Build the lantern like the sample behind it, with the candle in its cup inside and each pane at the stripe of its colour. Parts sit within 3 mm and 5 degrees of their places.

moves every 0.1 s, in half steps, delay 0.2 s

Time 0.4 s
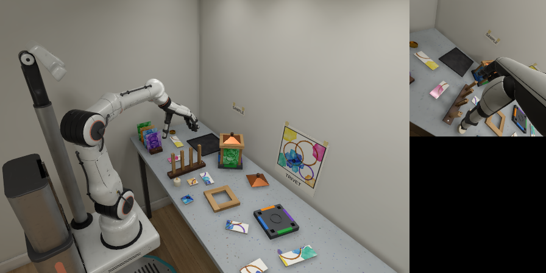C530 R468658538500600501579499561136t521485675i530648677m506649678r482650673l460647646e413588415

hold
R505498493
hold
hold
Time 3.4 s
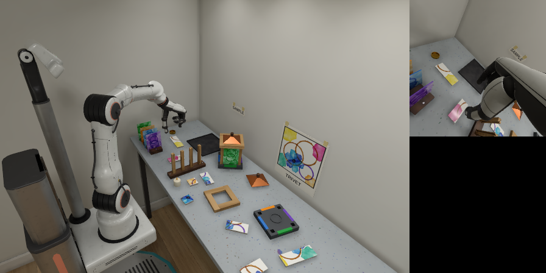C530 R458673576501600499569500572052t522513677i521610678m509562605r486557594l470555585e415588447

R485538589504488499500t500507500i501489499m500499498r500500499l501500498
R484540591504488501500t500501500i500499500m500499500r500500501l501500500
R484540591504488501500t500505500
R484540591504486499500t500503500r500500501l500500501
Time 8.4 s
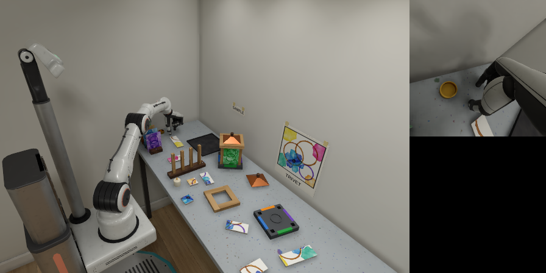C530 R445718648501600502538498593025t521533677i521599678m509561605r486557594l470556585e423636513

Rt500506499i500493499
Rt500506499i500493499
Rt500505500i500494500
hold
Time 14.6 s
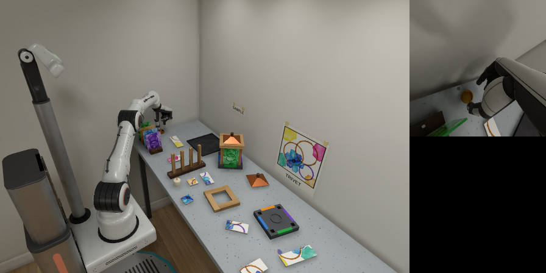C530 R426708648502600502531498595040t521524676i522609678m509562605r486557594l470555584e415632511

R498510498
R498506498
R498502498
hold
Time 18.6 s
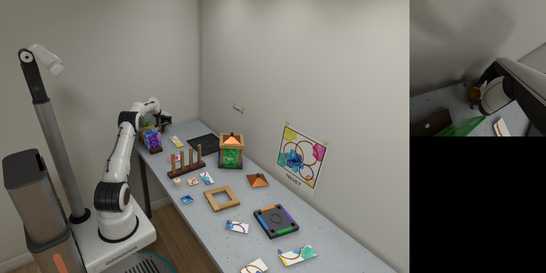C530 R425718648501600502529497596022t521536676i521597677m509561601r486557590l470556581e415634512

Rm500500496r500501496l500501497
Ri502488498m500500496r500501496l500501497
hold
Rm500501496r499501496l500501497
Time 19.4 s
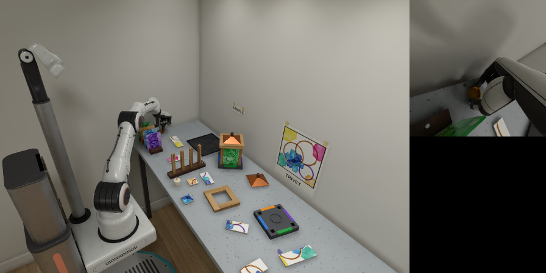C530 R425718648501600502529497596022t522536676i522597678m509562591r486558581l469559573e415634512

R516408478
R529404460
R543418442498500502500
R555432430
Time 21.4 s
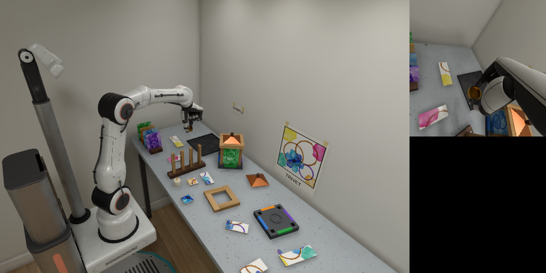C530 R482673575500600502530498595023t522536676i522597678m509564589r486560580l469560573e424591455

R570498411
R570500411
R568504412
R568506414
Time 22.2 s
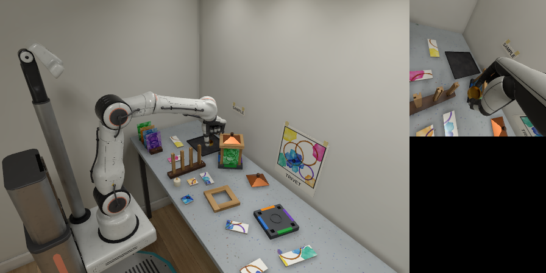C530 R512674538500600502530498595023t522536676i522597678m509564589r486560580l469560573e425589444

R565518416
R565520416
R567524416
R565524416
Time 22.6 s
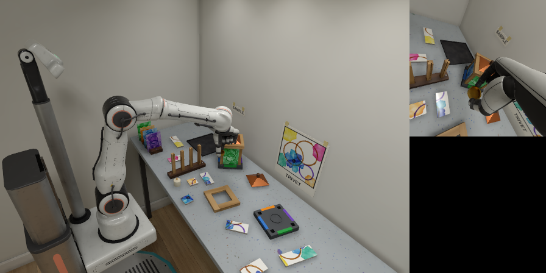C530 R527678519499600502530499595023t522536676i522597678m509564589r486560580l469560573e431590443

R565526416
R563528420
R563532418
R563532420
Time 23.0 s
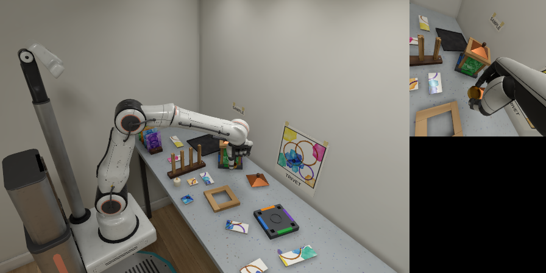C530 R542684500499600501530499595023t522536676i522597678m509564589r486560580l469560573e440592442

R565532418
R563532420498500500500
R563530420
R563530420498502500500
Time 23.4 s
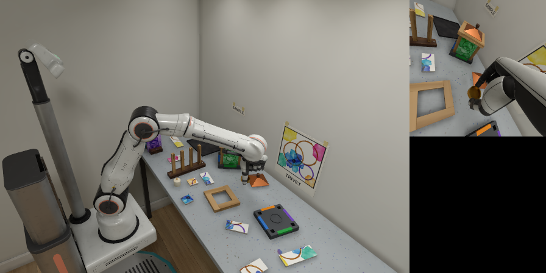C530 R556692482499600501530499595023t522536676i522597678m509564589r486560580l469560573e452597439

R561532419
R560532421
R562530422
R558530423
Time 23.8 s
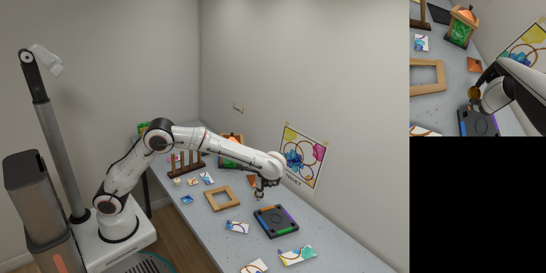C530 R571699464498600500531500595023t522536676i522597678m509564589r486560580l469560573e466605434

R553532428498500500500
R539532450
R523528472
R508514487
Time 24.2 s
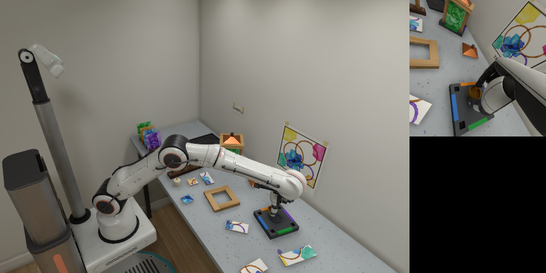C530 R582705450497600500530501595023t522536676i522597678m509564589r486560580l469560573e479618427

hold
hold
R498498502498500498500
R498498502
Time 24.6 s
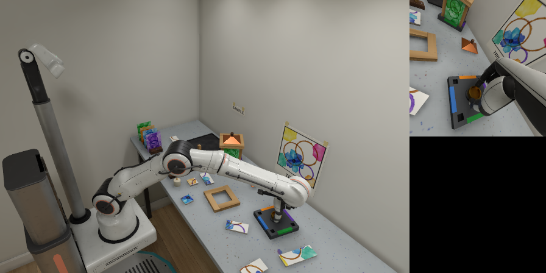C530 R585710445497600500530501595023t522536676i522597678m509564589r486560580l469560573e482622425

hold
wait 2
R496498501
R495498503
R495498503
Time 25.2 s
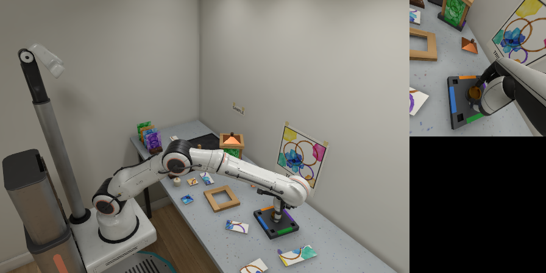C530 R586710446498600499530501595023t522536676i522597678m509564589r486560580l469560573e482622425

hold
hold
hold
R500502498
R503508496
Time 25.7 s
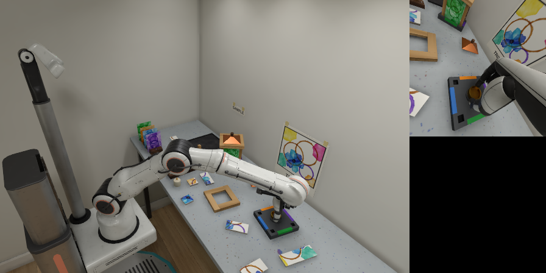C530 R585710446498600499530501595023t522536676i522597678m509564589r486560580l469560573e481621426

R500510498
R498508500
hold
hold
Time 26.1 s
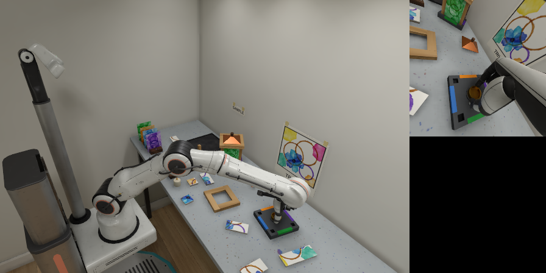C530 R586712446498600499530501595023t522536676i522597678m509564589r486560580l469560573e482622425

hold
Rt500506499i500494499
Rt500499500i500499500
Ri500501500
Rt500499500i500502500
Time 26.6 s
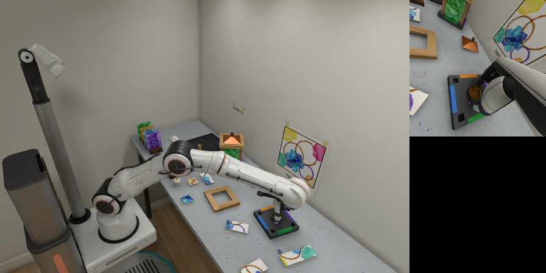C530 R586712446498600499530501595023t522536676i522597678m509564589r486560580l469560573e482622425

Rt500499500i500502500
Rt500498500i500502500
R496498499
hold
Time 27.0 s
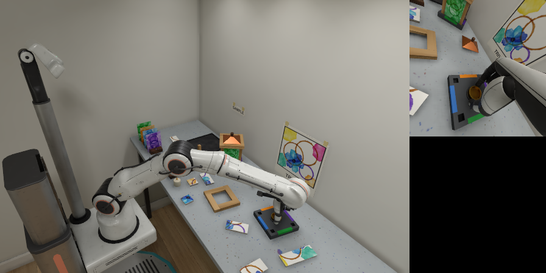C530 R586712446498600499530501595027t521534676i521599678m509564589r486560580l469560573e482622425

R498486500t500496500i500505500m500499503r500499502l500499502
R498464500t500493500i500509500m500499508r500496504l499500504
R491438505500506500500t500497500i500503500m500498510r500498508l501497507
R480416509500518500500m500499510r500499506l502495506
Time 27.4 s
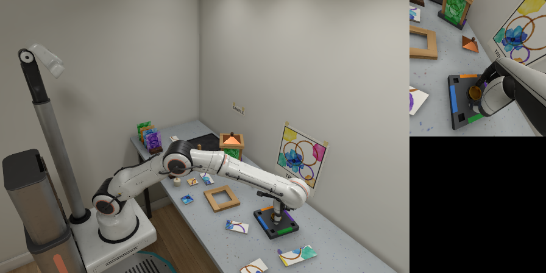C530 R586712445498600499530501595030t521532676i522602678m509564590r486560580l469560573e482622425

R464414520500526498500m500499508r500500504l502497505
R442430530500530498500r500500503l501499504
R424450538498532500500m500500503r500500503
R413466544498532500500r500500503l500500503
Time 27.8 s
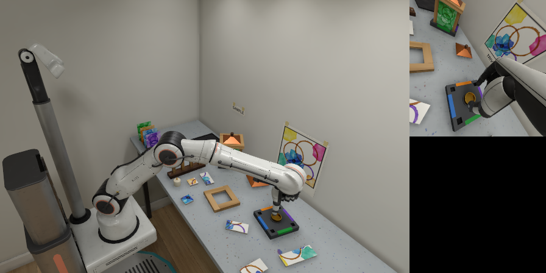C530 R582696448499600500542501591033t521529676i522605678m509562602r486557588l470555580e473612427

R407478547500532500500r500500503
R402488550500534500500r500500503
R400494552500536502500
R400500550500534502500
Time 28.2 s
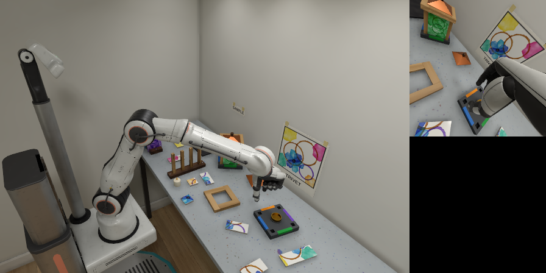C530 R564688457499600500563500578033t521529676i522605678m509561605r486557592l470555584e449595432

R402504548498534500500
R411506545498532500500
R417506542500528502500
R427508536500526502500
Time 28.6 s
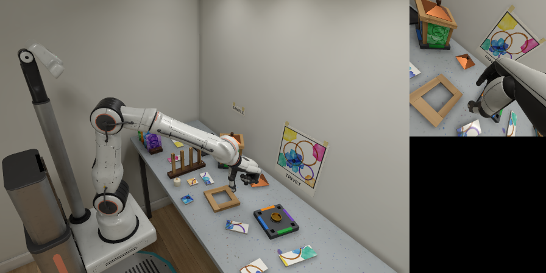C530 R543688468500600500582500557033t521529676i522605678m509561605r486557594l470555585e422588435

R433508533500524502500
R438508532500522502500
R440508532500522502500
R440506532500522502500
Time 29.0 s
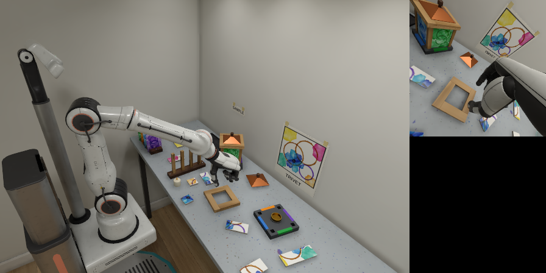C530 R526690477501600500592500539033t521529676i522605678m509561605r486557594l470555585e405588432

R440506530500522502500
R438508532500524502500
R431510535500526502500
R426510538500528502500
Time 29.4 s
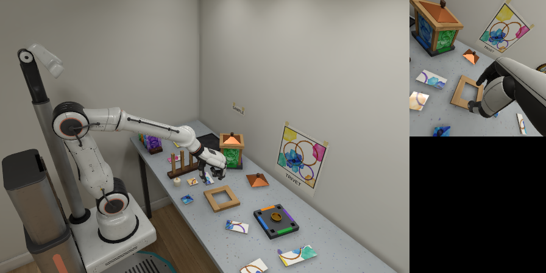C530 R513691484501600500597500523033t521529676i522605678m509561605r486557594l470555585e397589426

R419510543500530502500
R413510546500532502500
R407514547500534502500
R406520549501536504500
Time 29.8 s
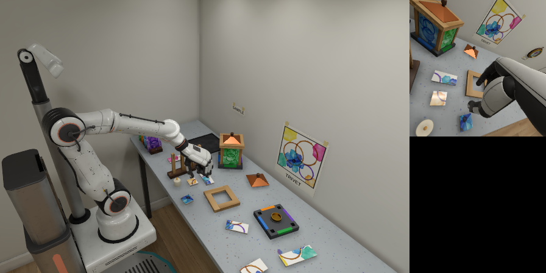C530 R496693492501600500600499502033t521529676i522605678m509561605r486557594l470555585e397590417

R411528547501534504500
R419538543499532506500
R442540529499526506500
R467536515499518506500
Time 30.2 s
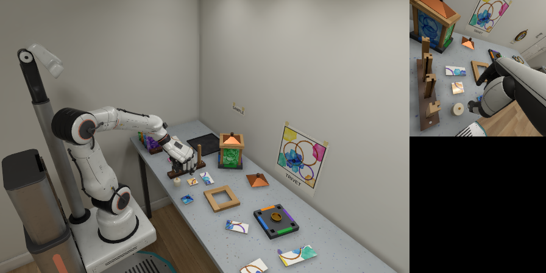C530 R476697503503600501597497476033t521529676i522605678m509561605r486557594l470555585e406589419

R487524504499510506500
hold
hold
R500500498
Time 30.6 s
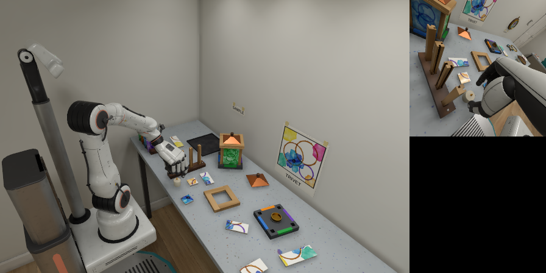C530 R468704507502600500593498462033t521529676i522605678m509561605r486557594l470555585e411588430

hold
R500510498t500504500i500495500
R501524496
R503536496t500504500i500495500
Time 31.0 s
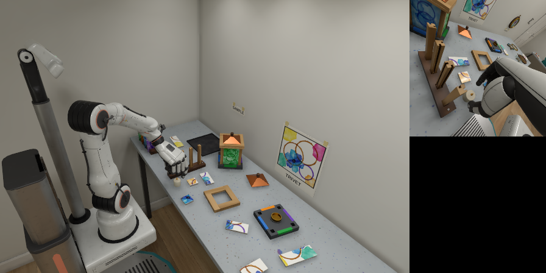C530 R468705507500600500593500462033t521529676i522605678m509561605r486557594l470555585e411588430

R502542498t500503500i500495500
R500536498t500503500i500495500
R501524496t500503500i500495500
R500512498t500503500i500495500
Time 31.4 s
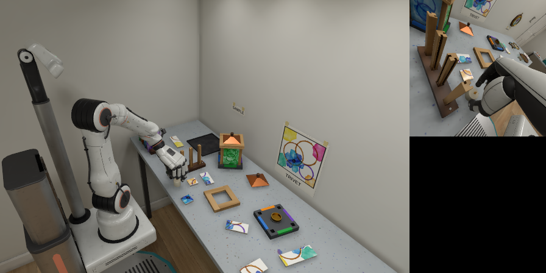C530 R468712507500600500593500462026t521533676i522599678m509561605r486557594l470555585e412587435

Rt500503500i500495500
Rt500503500i500495500
Rt500499500i500499500
R500500498t500504499i500495498m500500499r500500499l500500499
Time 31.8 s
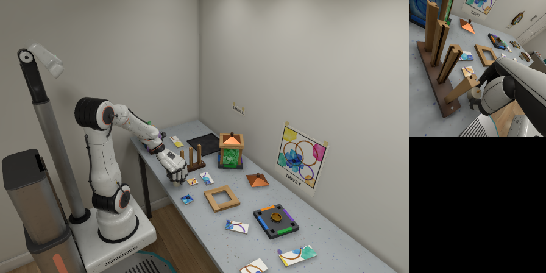C530 R468716507500600500593500462020t522536676i522593678m509561605r486557594l470555585e413587437

Rt501510498i501490497m500500496r500500496l501501496
Rt501514497i501487496m500500495
Rm500500495r500500496l501501496
Rt501513497m500500495r500500496l501501496
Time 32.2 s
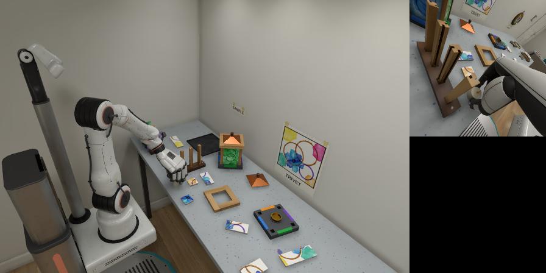C530 R468716507500600500593500462018t522537676i522591678m509562602r486557591l470556582e413587437

Ri502488497m500500496r500500496
Rm500500496r499501496l500501497
R502500498m500500496r499501496l500501497
R505500497m500500496r500501496l500501497
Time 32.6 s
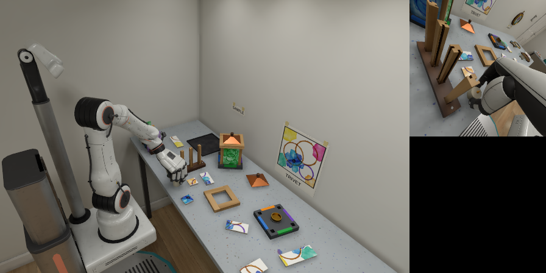C530 R468716507500600500593500462017t522538676i522591678m510562597r486557586l470557578e413587437

Rt500513497m500500496r500501496l500501497
Rm500501497l500501497
Rm500501497r499502498
R500494500
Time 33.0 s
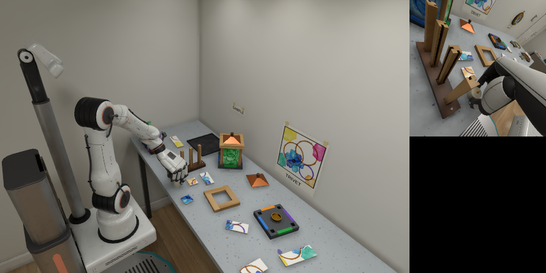C530 R468716507500600500593500462017t522538676i522591678m510562591r486558581l469559574e413587437

R498474500
R500450498m499501499r500502499
R509424493502504500500
R522410488500508500500
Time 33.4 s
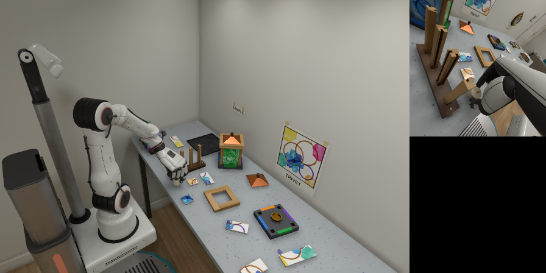C530 R468712507500600500593500462018t521538676i522591678m510563589r486560580l469559572e413587435

R543412477500512500500
R562426468500512502500
R580446459498512500500
R591464453498512500500
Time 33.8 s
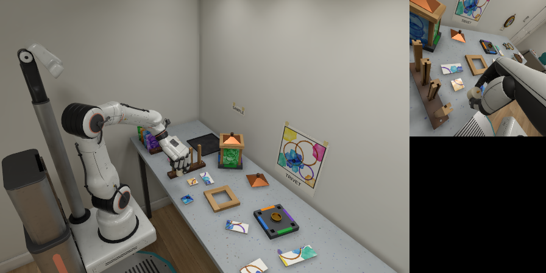C530 R475693503500600501590500456018t521538676i522591678m509564589r486561579l469559572e409588425

R596480450498512498500
R596492448498512498500
R599500446498512498500
R600504448499512496500
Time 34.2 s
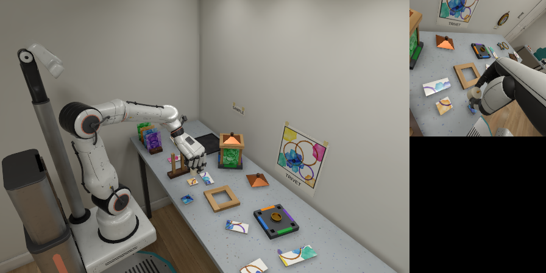C530 R495686493499600501586501449018t521538676i522591678m509564589r486561579l469559572e407588426

R598508448499512496500
R598512448499512496500
R596516448499512496500
R596518448497512495500
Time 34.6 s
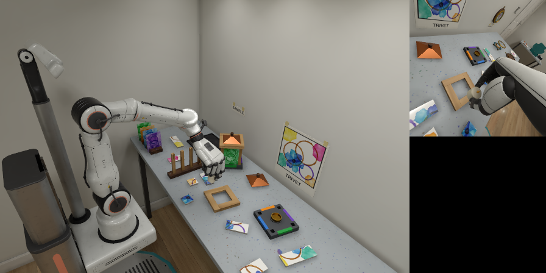C530 R516687482498600501581502441018t521538676i522591678m509564589r486561579l469559572e412587433

R598520448497512495500
R598522450499512496500
R596520448498512498500
R596520448498512498500
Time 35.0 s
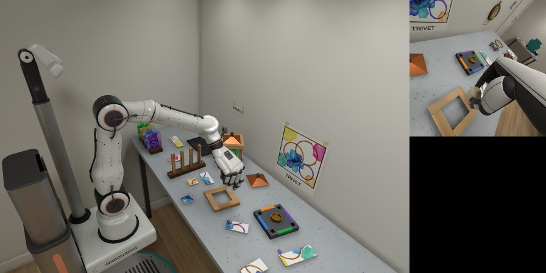C530 R538691471499600500576501435018t521538676i522591678m509564589r486561579l469559572e424588441

R596520448499512496500
R596520450499512496500
R596520448499512496500
R594522449499512496500
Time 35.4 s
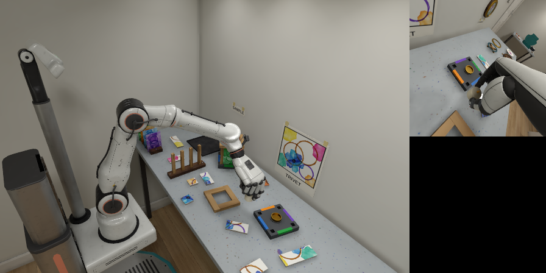C530 R559696460499600500569501428018t521538676i522591678m509564589r486561579l469559572e441593445

R590522451499510496500
R583524456499510496500
R558526468501508496500
R534524482500506498500
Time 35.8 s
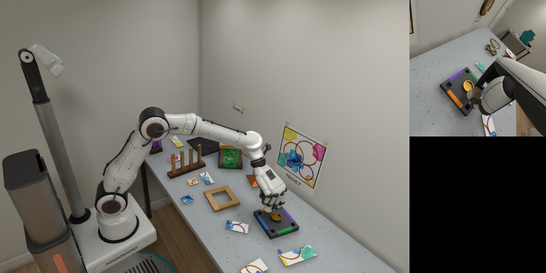C530 R579700449499600500563500423018t521538676i522591678m509564589r486561579l469559572e458601447

R514512492
hold
hold
R498498500498500498500
